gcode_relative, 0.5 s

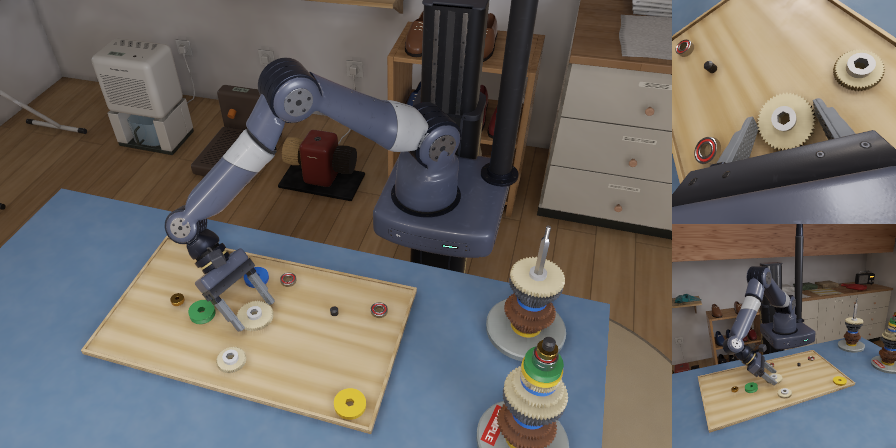R 499 -247 24, 24 67 -71, 94 -34 0, 76. Base. Camera 1192 248 1017, -67 -29 -68, -34 94 -6

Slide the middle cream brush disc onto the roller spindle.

G91 G1 X-2.7 Y6.1 Z39.8 A-0.2 B-0.3 C0.0 S64.4
